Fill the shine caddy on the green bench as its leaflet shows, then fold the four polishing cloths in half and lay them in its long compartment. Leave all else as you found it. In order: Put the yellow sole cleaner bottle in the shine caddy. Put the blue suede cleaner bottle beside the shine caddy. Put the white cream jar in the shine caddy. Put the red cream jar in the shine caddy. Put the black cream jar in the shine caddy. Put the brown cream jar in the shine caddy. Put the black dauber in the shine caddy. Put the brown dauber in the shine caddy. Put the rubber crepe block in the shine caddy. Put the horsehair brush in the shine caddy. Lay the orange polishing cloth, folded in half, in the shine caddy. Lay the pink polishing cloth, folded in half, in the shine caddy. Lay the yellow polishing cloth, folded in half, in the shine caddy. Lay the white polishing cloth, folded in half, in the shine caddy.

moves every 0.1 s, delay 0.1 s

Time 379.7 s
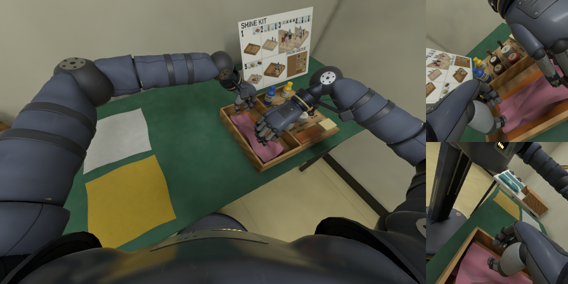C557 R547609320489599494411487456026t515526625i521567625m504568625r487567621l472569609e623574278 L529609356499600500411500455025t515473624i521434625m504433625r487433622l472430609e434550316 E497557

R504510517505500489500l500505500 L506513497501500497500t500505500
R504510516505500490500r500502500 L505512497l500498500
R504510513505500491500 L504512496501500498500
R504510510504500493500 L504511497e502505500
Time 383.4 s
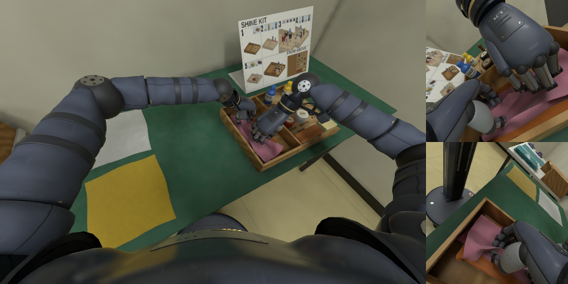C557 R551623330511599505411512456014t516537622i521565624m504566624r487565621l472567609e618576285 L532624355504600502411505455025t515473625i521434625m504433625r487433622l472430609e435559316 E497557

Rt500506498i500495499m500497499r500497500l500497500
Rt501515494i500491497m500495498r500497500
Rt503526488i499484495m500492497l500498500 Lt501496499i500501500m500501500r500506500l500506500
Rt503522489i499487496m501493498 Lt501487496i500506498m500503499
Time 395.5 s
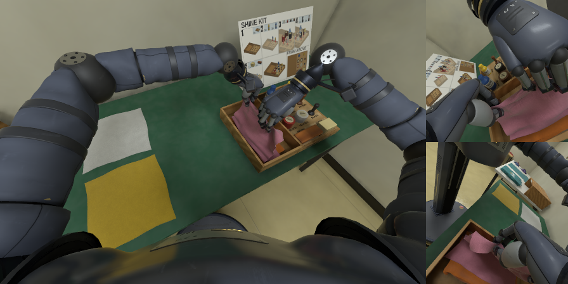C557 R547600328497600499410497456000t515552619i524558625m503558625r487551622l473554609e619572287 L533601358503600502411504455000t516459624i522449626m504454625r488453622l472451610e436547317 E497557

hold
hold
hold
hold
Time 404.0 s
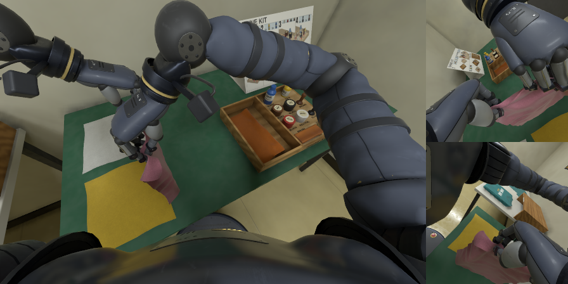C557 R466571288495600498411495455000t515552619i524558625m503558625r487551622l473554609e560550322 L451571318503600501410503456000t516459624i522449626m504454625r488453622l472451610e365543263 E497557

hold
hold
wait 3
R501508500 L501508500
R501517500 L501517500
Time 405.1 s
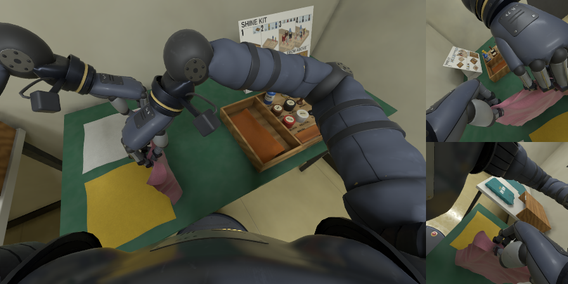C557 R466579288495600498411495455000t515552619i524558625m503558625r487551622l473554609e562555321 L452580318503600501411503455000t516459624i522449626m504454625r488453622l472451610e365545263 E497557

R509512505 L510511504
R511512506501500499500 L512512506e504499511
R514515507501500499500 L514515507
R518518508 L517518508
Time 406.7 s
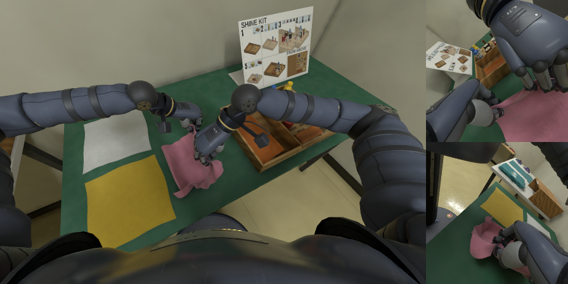C557 R499613305500600500411500455000t515552619i524558625m503558625r487551622l473554609e597573307 L484614334505600502411505456000t516459624i522449626m504454625r488453622l472451610e386557295 E497557

R518515509501500499500 L517515509501500498500
R517514508501500498500 L517514508501499498500
R516513508501500497500 L516512508502499497500
R515512508502500496500 L516511507502500497500
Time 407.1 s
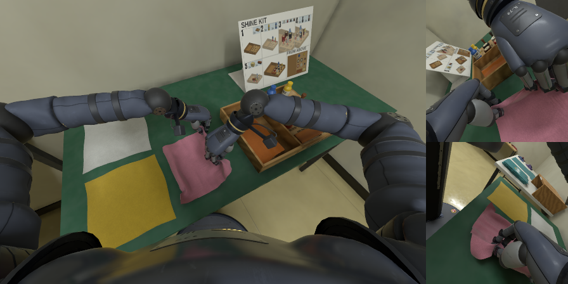C557 R506620308502600501411503455000t515552619i524558625m503558625r487551622l473554609e602575302 L492620338508600504411509455000t516459624i522449626m504454625r488453622l472451610e392562299 E497557

R515510508502500495500 L515510508502500497500
R514509506502500496500 L514509507502500497500
R509505504501500497500 L508506504
hold
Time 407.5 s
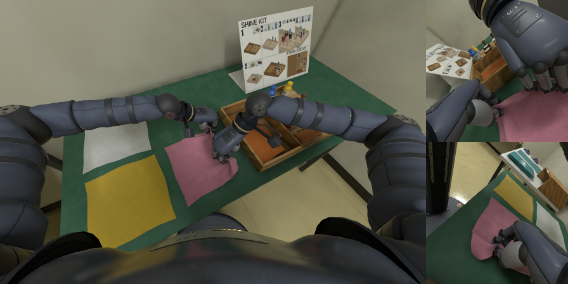C557 R512623311508600504411508455000t515552619i524558625m503558625r487551622l473554609e604574301 L497624341512599506411513456000t516459624i522449626m504454625r488453622l472451610e395565300 E497557

hold
hold
hold
R500500500
hold
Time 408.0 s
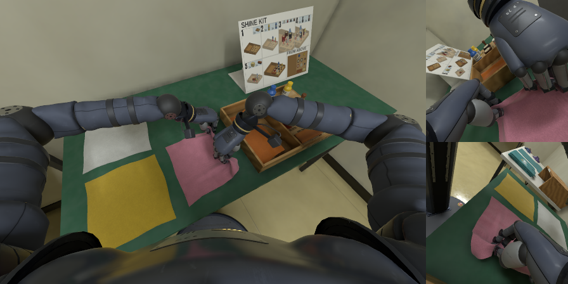C557 R512623311508600504411509455000t515552619i524558625m503558625r487551622l473554609e604574301 L497624341512599506411513456000t516459624i522449626m504454625r488453622l472451610e396566301 E497557

Lt506458474
Rt504516490i496483492m501491495r500504500l499503500 Lt504469483i498519491m500505496r499495500l500496500
Rt502494501i497497497m501500498r500509500l500507500 Lt501492496i499501498m500491500r499489500l499490500
Rt501478505i498506500m501507500r501508499l500512500 Lt500511500i500487500m500480502r500484501l499483501
Rt502474506i499508500m501507500r500510500 Lt500515501i501487499m501483501r501490500l500489500
Rt501476505i499507501m501507501r500507500l500507500 Lt500517502i500487499m501487500r500491500l501494499
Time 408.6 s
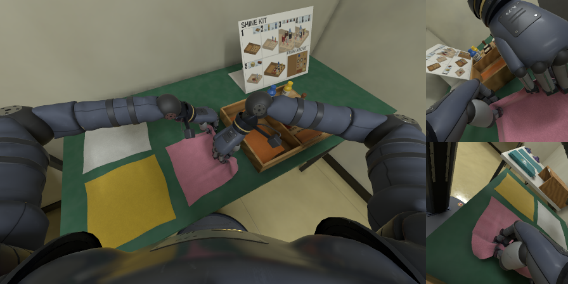C557 R512623311508600504411509455006t515540622i521561625m504562625r488559621l472563609e604574301 L497624341512599506411513456005t515462623i521442626m504440626r487440622l471438610e396566301 E497557

Rt500491501i500503500m500502500 Lt500507501i500495500m500497499l501496499
Rt500499500
Rt500503500 Lt500499500i500501500r500499500
Li500501500
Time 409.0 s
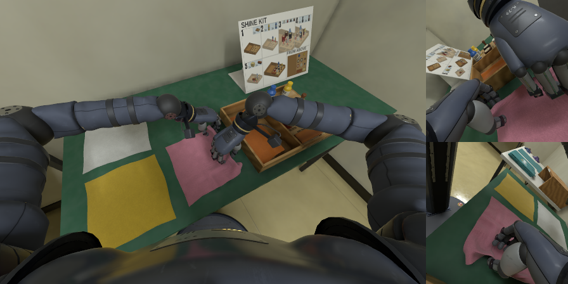C557 R512623311508600504411509455024t515527624i521565625m504566625r487565621l472567609e604574301 L497624341512599506411513456023t515473625i521434625m504434625r487434622l472432609e396566301 E497557

Li500501500
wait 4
L501500500
R501500500
L501500500
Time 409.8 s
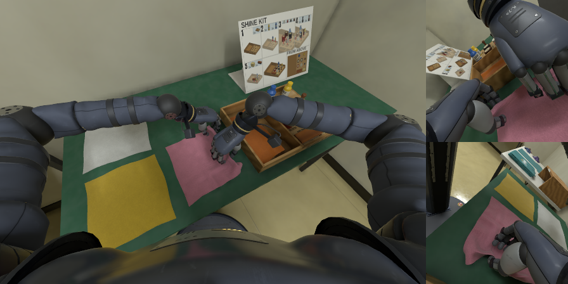C557 R512623311508600504411509455022t515528625i521565625m504566625r487565621l472567609e604574301 L498624341512599506411513456023t515472625i521435625m504434625r487434622l472432609e396566301 E497557

R500500500
hold
R500499499 L500499500
R503493495500500501500 L500492501
R505486491500500502500t500497499i500503500m500503500r500503500l500503500 L499485501499500501500t500502500i500497500m500497500r500497500l500497500
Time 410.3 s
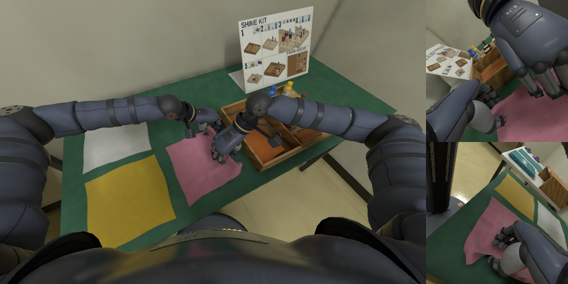C557 R512623311508600503411509455022t515528625i521565625m504566625r487565621l472567609e604574301 L498624341512599506411513455023t515472625i521435625m504434625r487434622l472432609e396566301 E497557

R504484490499500502500t500497499 L499483501499500502500e499484503
R502484492499500502500t500496500i500504500m500504500r500504500l500504500 L498484500499500503500t500503500i500496500m500497500r500496500l500496500e500486503
R499485495499500502500t500496500i500504500m500504500r500504500l500504500 L497486500499500503500t500504500i500496500m500497500r500496500l500496500e500488502
R496486497499500502500t500495500i500505500m500505500r500505500l500505500 L495487499499500502500m500497500
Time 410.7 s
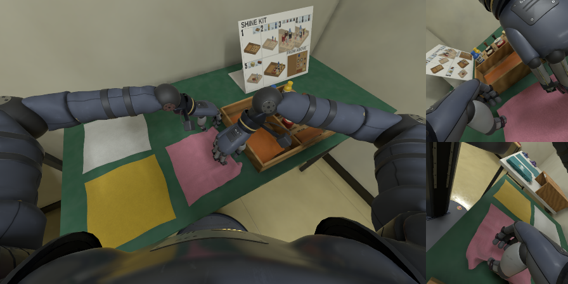C557 R513615307505600503411505455031t515524624i521570625m504570625r487570621l472572609e607571299 L496616341508600504411509455030t515475625i521430625m504431625r487430622l472428609e396560302 E497557

R493487496498500502500t500495500i500504500m500505500r500505500l500505500 L493487497498500502500t500505500i500495500m500495500r500496500l500495500
R491488494498500502500t500496500i500504500r500504500l500504500 L491487495498500502500t500503500i500497500m500497500l500497500
R488488494499500502500t500495500i500504500m500504500r500505500l500505500 L489487494499500503500t500506500i500495500m500495500r500495500l500495500
R486489493499500502500i500504500m500504500 L487488494499500503500t500503500i500498500m500497500r500497500l501497500
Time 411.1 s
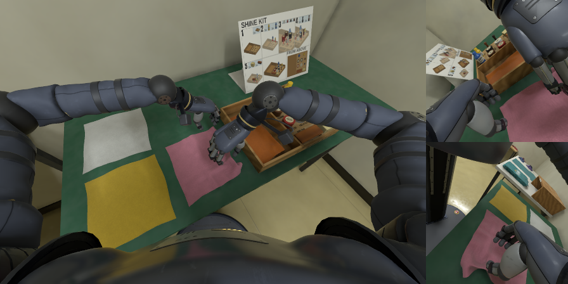C557 R510611305502600500411502455040t515519624i521575625m504575625r487575621l472577610e606571300 L493611340506600502411506455038t515479625i521426625m504426625r487426622l472424609e395557301 E497557

R485490493499500502500t500495500i500505500m500505500r500505500l500505500 L485490492498500503500t500507500i500494500m500494500r500494500l501494500
R485491493499500502500e492497508 L484491492
R490494495 L490494494499500502500l500497500
hold
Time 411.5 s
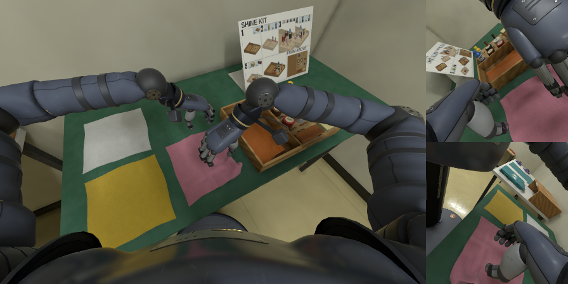C557 R504606302499600499411499455051t515514624i521580625m504580625r487580621l472582610e602569305 L487607337501600501411502455051t515486625i521420625m504420625r487420622l473417609e390553298 E497557

hold
hold
hold
hold
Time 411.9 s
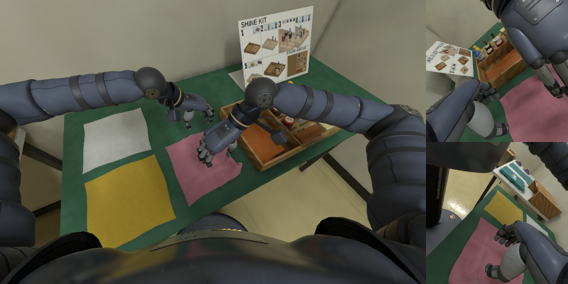C557 R504606302499600499411499455051t515514624i521580625m504580625r487581621l472583610e601569304 L487607336501600500411501455052t515487625i521420625m504420625r487419622l473417609e390553298 E497557

R498510494501500499500t500495500i500504500m500504500r500504500l501504500 L497510497501500499500t500504500i500496500m500496500r500496500l500496500
R497519489501500498500 L495520494501500498500
R496522487501500497500 L494523492
R496521488502500497500 L494521493501500499500
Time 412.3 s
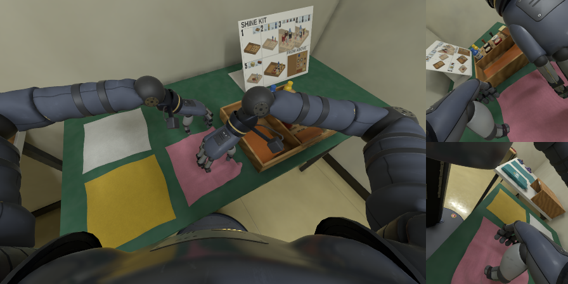C557 R503613298502600500411502455059t515509624i521584625m504584625r487584621l473587610e600572304 L485613335503600501411503455059t514490625i521416625m504416625r487416622l473413609e388557296 E497557

R497520489 L495520494501500499500
R499518491501500499500 L496518495e495506495
R499515494501500499500 L497516496500500499500
R499513496 L499513497
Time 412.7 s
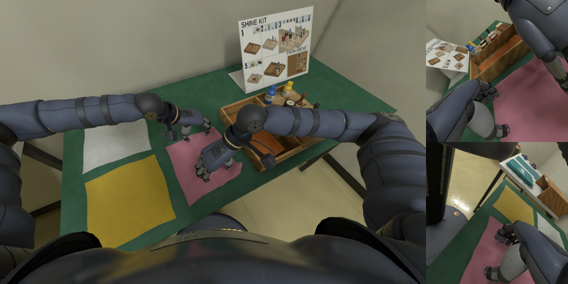C557 R502620295504600502411505455060t515509624i521584625m504584625r487584621l473587610e599576304 L483621332504600502411505455059t514491625i521416625m504416625r487415622l473413609e386560294 E497557

R499512498500500499500 L499512499
R500511499 L500511500
R500510500 L500510500
R500509500 L500508500
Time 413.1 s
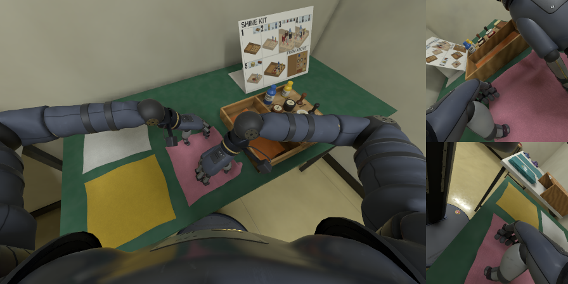C557 R502625294505600502411506455060t515509624i521584625m504584625r487584621l473587610e598578304 L483625332504600502411505455059t514491625i521416625m504416625r487415622l473413609e386562293 E497557

R500507500 L500506500
R500506500 L500505500
L500503500
hold
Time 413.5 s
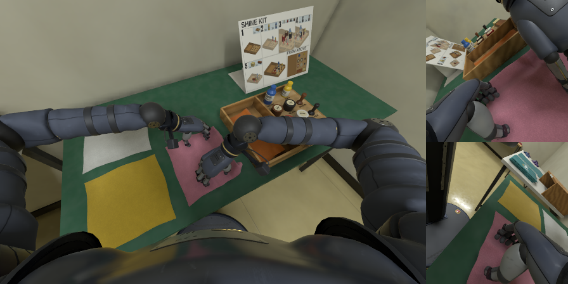C557 R502628294505600502411506455059t515509624i521583625m504584625r487584621l473587610e598579303 L483627332504600502411505455060t514491625i521416625m504416625r487415622l473413609e386564293 E497557

Lt501500500
hold
Ri499501501m501501501 L500502500
R502501501 L502502501
R505501502 L504502502
R506501503 L505502502
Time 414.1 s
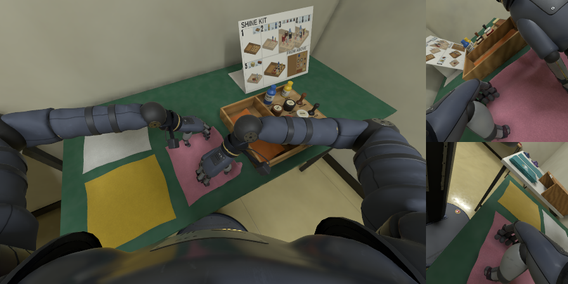C557 R502628295505600502411505455061t515509624i521585626m504585626r487584621l473587610e599579303 L484628333504600502411504455062t515493624i521416625m504416625r487415622l473413609e387564294 E497557

R506502504i500500499 L506502503i500501500r500502500l500502500
R507502504 L506501503t501490500i500504500m500502500r500506500l500506500
R508502504m500496500 L507501503t501482499i500507499m500504499
R507502504i500499500m500494499 L507501503t501475498i500510499m500506499
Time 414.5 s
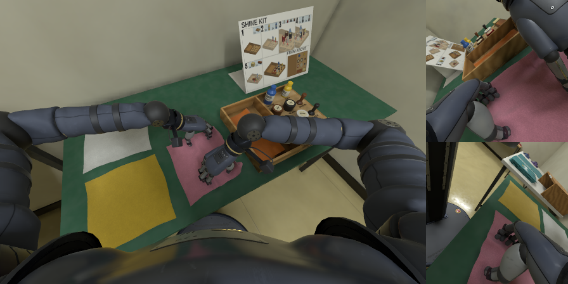C557 R505627296504600502411505455063t515509624i521585625m505589626r487584621l473587610e602579301 L486628334504600502411504455056t515490624i521420625m504418625r487420622l473419609e389564296 E497557

R507502504 L507502503t500501500i500496500m500498500r500495500l500496500
R507501504m499493499 L506501503t500511501l500496500
R507501503m499494500 L505501503t500515501l500496500
R506501503 L504501503t500513500l500498500
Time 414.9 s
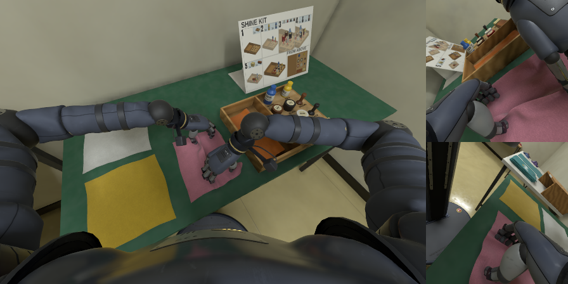C557 R507628297505600502411505455061t515509624i521585625m504583625r487584621l473587610e603578300 L489628335504600502411505455053t515485625i521417625m504417625r487416622l472415609e391565297 E497557

R505501503m500500501 L503502502t500511499l500498500
Ri501497500
Rm500501500 L500502500
R501501501i500499500
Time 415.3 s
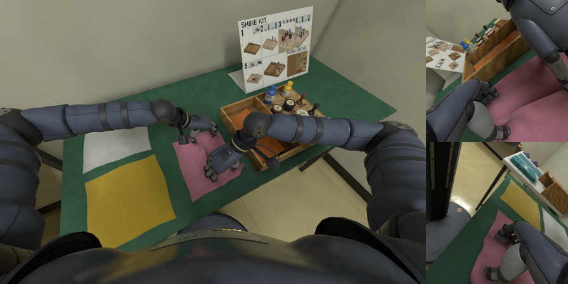C557 R508628298505600502411505455060t515509624i521584625m504584625r487584621l473587610e604578299 L490628336504600502411505455062t515494624i521416625m504416625r487415622l472413609e392565298 E497557

Lt500503500
hold
Lt499502500
Rt500501500r500497500l500497500 Lt500497500i500502500m500502500r500502500l500503500
R499501500500500500500t501512500i500494500m500497500r500494500l500494500 Lt501485500i500508500m500504500r500506500l500507500
R499502500t501524497i500488499m500494499 L498502499t502468496i499516499m500508499r500506500
R499502500500500501500t503538490i500479497m500489498r500496500l500497499 L497502499t504453488i499524496m500513498r500506500l500505500
R499502500t504539486i499475495m501485498r500495500l500495500 L498502499t504456484i499523494m501515497r500507500l500507500
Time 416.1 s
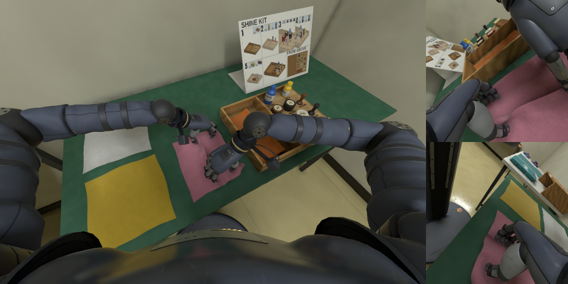C557 R508628297504600502411505455038t516526623i521578625m504580624r487579621l473581610e605578299 L490628335504600502411504455034t516474623i521428625m504422624r487421622l472420609e392565298 E497557

R499501500499500501500t499484503i500503501m500499501r500499500l500499500 Lt498518503i501491501m500499501r500501500l500501500
R499500499t497473508i500512503m500502502r500498500l500498500 L499500499t497532509i501486503m500496502r500501500l500501500
R499500499t497472508i501513503 L497500499t497535508i501486503
R497501498500500501500t499493502i501505502m500500502r500496500l500496500 L496500498t499512503i500499501m500501501r500503500l500503500
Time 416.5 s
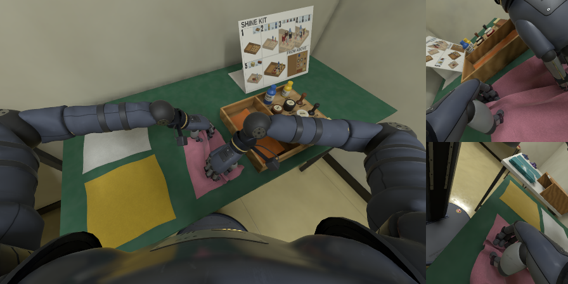C557 R508628297503600501411503455033t515524624i520570625m504573625r487576621l473578609e604578299 L489628335505600502411505455032t515473623i521426625m504426625r487424622l472423609e391565297 E497557

Rm500499501e499499501 L496502498t500507501i500503500
R497501499499500501500t501509499i500499500r500494500l500494500 L496503499t500499501i500505500m500504500r500505500l500503500
R497502499t502521495i500493498m500497499r500493500l500494500 L496503498t500495499i500503499m500501499r500506500l500505500
Rt503531490i499486496m500493498l500495500 L496503498t501485497i500507498m500504499l500505500
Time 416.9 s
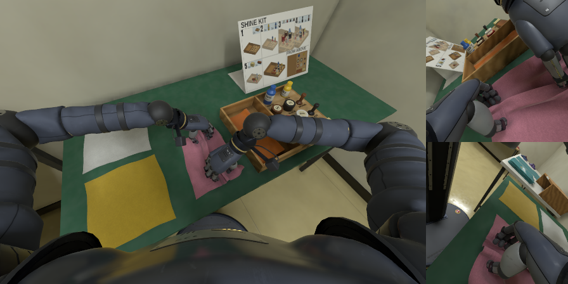C557 R507628297501600501411501455030t515525624i521569625m504571625r487571621l473572609e604578299 L488628335504600502411505455033t515477624i521428626m504429625r487429622l472426609e390565297 E497557

R498501499500500501500t504537482i499479493m500490496r500496500l500496500 L497503499t503473491i499514496m500507498r500504500l500504500
Rt503527486i499483494m500490497r500497500l500496500 L498502499t505461483i499520494m500511497
R499500499499500501500t503518491i500485495m500492498r500496500l500496500 L499501499t504468484i499518494m500511497r500503500l500503500
R499500499499500501500t503517491i500483494r500496500l500496500 L498500499500500501500t503479489i500515495m500509498r500504500l500505500
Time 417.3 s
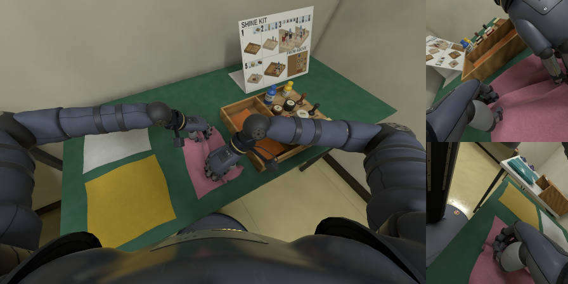C557 R506629296500600500411500455000t516550616i520560623m504562622r487565621l473567609e604579299 L487629334504600502411505455000t517453617i520440622m504435623r487433622l472431609e389565296 E497557

R498500499t503518490i500481493m501493498r500496500l500496500 L498500499i500518494m500508498r500505500l501506500
R498501499500500501500t502515492i499483494m501494499r500496500l500496500 L498500499t503482490i500519493m501508497r500505500l501505500
Rt501510496i499486496m500496500r500496500l500496500 Lt502486493i499518494m501507498r500505500l500505500
Rt500505499i499489497m500497500r500497500 L498501500t501491496i499515495m501505499
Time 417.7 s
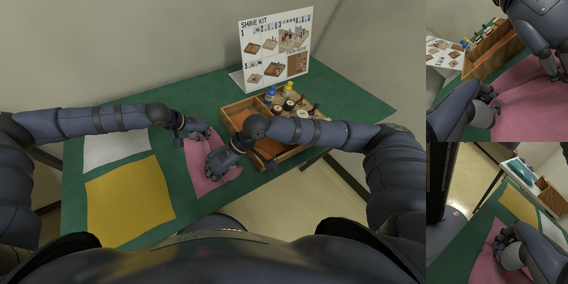C557 R505628296499600500411499455000t517550618i521560624m504560623r487560621l472562609e604579299 L486628333504600502411504455000t517448617i522438624m504441623r487439622l473437610e389565296 E497557

Rt500500501i500491498m500499500r500497500l500497500 Lt500497500i499512497m500504500r500503500
Rt501511495i499485495m500495499 Lt501486492i498519493m500507497l500502500
Rt503524485i499478490m500491496r500498500l500498500 Lt503479487i498523491m500510496r500502500
Rt504526483i499477489m500490496 Lt503477486i498524490m501510495l500502500
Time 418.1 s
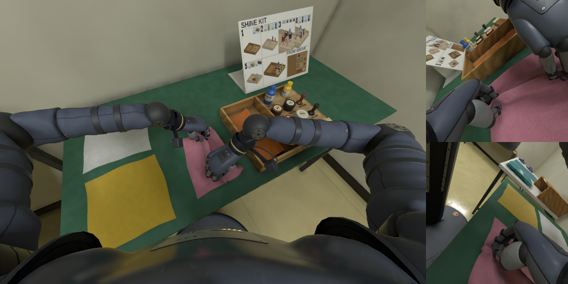C557 R505628296499600500411499455000t517549619i521559625m504559624r487556621l472558609e604579299 L486628334504600502411504455000t517449618i521438625m504441624r487443622l472441610e389565296 E497557

R500502501t504527483i500476489m501491496r500499500l500499500
Rr500499500l500499500 Li496524490m501508497r500502500l500502500
Rt505527483i500475489m501493497r500498500l500498500 Lt502478486m500508497
Ri501474489 Lr500502500l501502500
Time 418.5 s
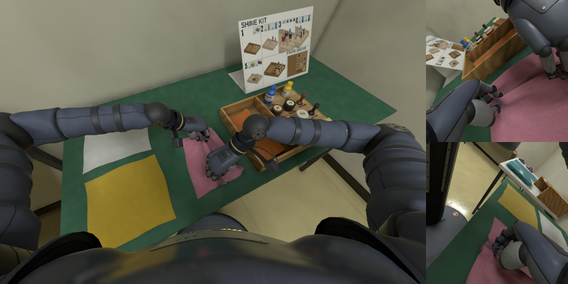C557 R505628296499600500411498455000t516551619i518560625m504555623r487555621l472557609e604579299 L486628334504600502411504455000t518446617i529441625m505445623r487445622l472443610e389565295 E497557

Rm500492497r500498500l500498500 Li491523490m500509496r500502500
Ri498477489r500498500l500498500
Ri497477489m501493497r500498500 Lt503478485l500501500
Rt501483508i499501501m501504503r500499500 Li495526489
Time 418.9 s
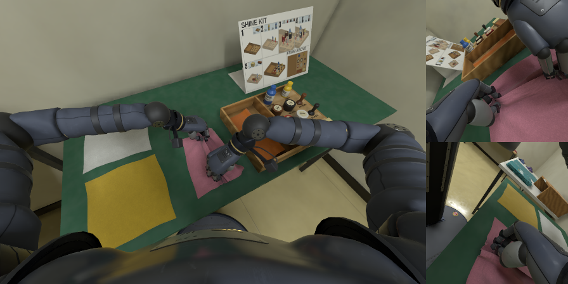C557 R505628296499600500411498455000t514557616i522555625m503552622r487553622l472554609e604579299 L486628333504600502411504455000t516445617i525440626m504445624r487447622l473445610e389565296 E497557

Rt501488508i499497501m500500503r500495500l500495500 Lt505478485
Ri499496500 Lr500501500l500501500
Ri499494499m500497501 Lt505477485i496526488m501510496
Rt501496503i499492498m500495500
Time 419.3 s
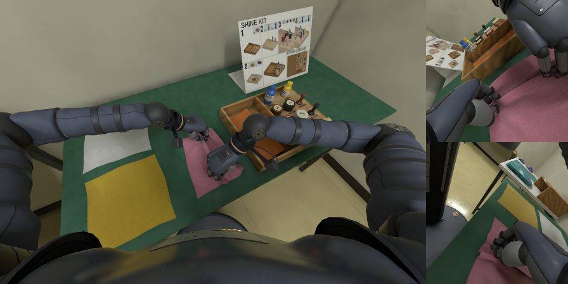C557 R505628296498600500411498455000t514551622i522555626m504552625r487548622l472550610e604579299 L486628333504600502411504455000t515446617i523440626m503445624r487447622l472446610e388565296 E497557

hold
Rt501499501m501498499 Lt505476484i496527488r500501499l500501500
Rt503514493i498485494m501493496 Lm502510495
R500502501t506531482i497474488m502487493 L500502502r500501500
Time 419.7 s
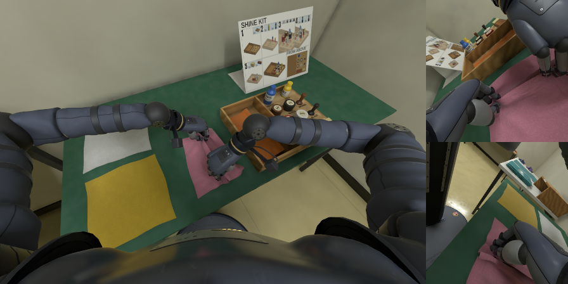C557 R505628296498600500411498455000t514551623i522554627m504550626r487547622l472549609e604579299 L486628333504600502411504455000t515446618i523440626m503445624r487449621l472447610e389565296 E497557

R500500501t507538476i496470485m502484492 L500500502m501511495
R500498501 L500498502t505476484
R501495501 L500495501
R501493500 L500493500i496528487
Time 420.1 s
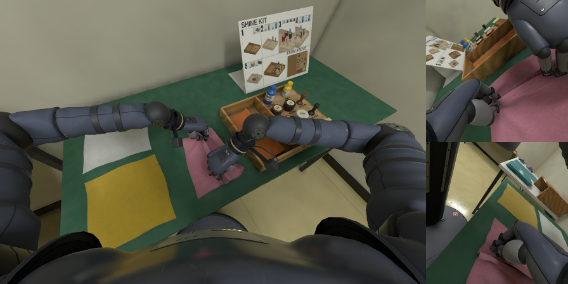C557 R505627296499600499411499455000t514557621i523552626m503548626r487547622l472549609e604579299 L486627333503600502411504455000t515445618i523439626m502445625r487449622l472447610e388564295 E497557

R500493499 L500494499
hold
L501499500l500501500
hold
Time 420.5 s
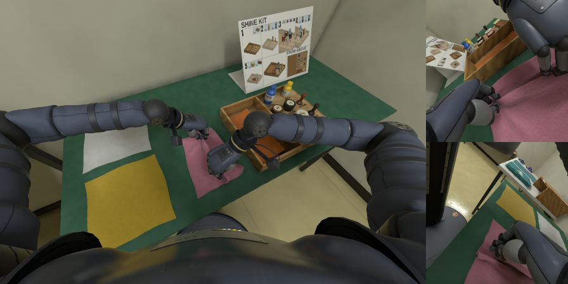C557 R505625296499600500411499455000t514557621i523552626m503548626r487547622l472549609e604578299 L486626333503600502411504455000t515445618i523439626m502445625r487449622l472447610e388564295 E497557

R500500500 L500500500
Rt501486504i498499500m501503500r500504500l501504500
Rt501485505i499499499
Rt500486504m500503500
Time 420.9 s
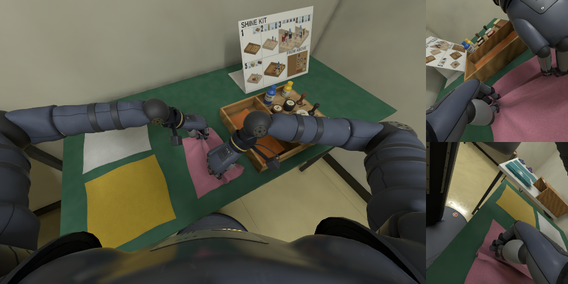C557 R505625296499600500411499455000t514555621i523554627m504549626r487550621l473552609e604578299 L486626333503600502411504455000t515445618i523439626m502445625r487449622l472448610e388564295 E497557

Rt499488503i500497498l500501500
Rt499490502i500496499m500501500
hold
Rt498491502
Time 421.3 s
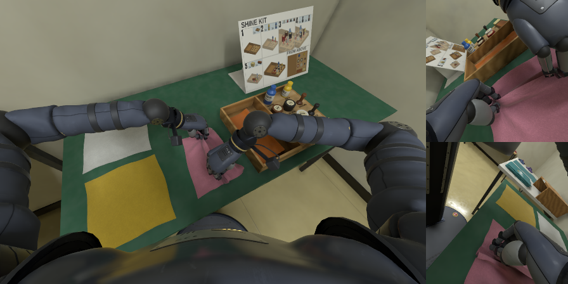C557 R505625296499600500411499455000t514553620i524553626m503549626r487551622l473553609e604578299 L486626333503600502411504455000t515445618i523439626m502445625r487449622l472448610e388564295 E497557

Ri500498499m500501500
Rt498492502i500498500
Rt498493502
R500496500i500499500m499501500 L500496500
R500490499t497493502 L500490500
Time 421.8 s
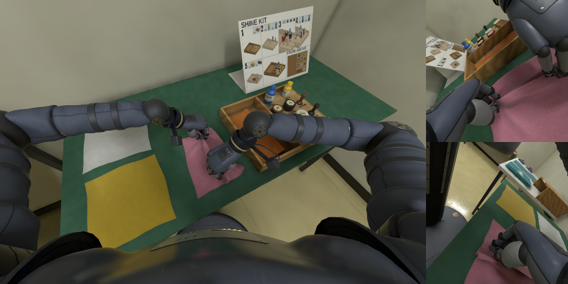C557 R505625296499600500411499455000t515551620i524552626m503549625r487551622l473553609e604578299 L486626333503600502411504455000t515445618i523439626m502445625r487449622l472448610e388564295 E497557

R500488499t497493501 L500488501
R500489500i501500500 L500488501
R500490501t497489502i501504501m499505501r500504501l499504500 L500490500
R500492500t497477504i501515503m498515503r500509500l499510501 L500491500
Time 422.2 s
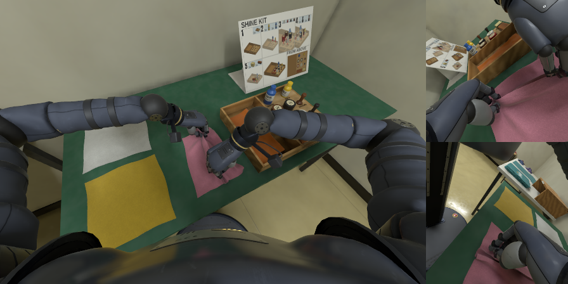C557 R505620296499600500411499455000t514550619i525551626m503549625r487551622l473553609e604576300 L486621334503600502411504455000t515445618i523439626m502445625r487449622l472448610e388561296 E497557

R500494500t497469503i501523502m499523502r500520500l499520500 L500492500
R500495500t499476502i499516500m500519501r499517501l500519500 L500493500
R500495500t501487501i498513499m501513500r500509500l501512499 L500494500
R500496500i498506498m502505499r500506499l501506499 L500495500
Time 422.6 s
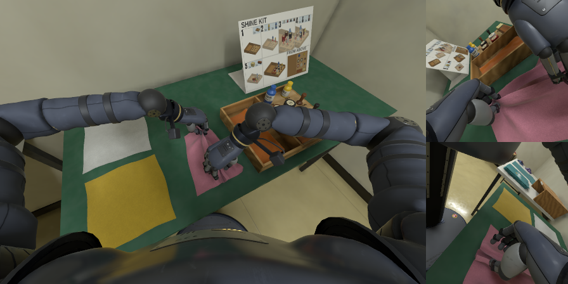C557 R505618296499600500411499455037t511520623i525572628m502571627r487570622l472573610e604575300 L486617334503600502411504455000t515445618i523439626m502445625r487449622l472448610e388560296 E497557

R500496500t502499501i498503499 L500495500
R501497501t502501500i498500499 L500495500
R501497501 L500495500
R501498501t501501500i499499499 L500496500
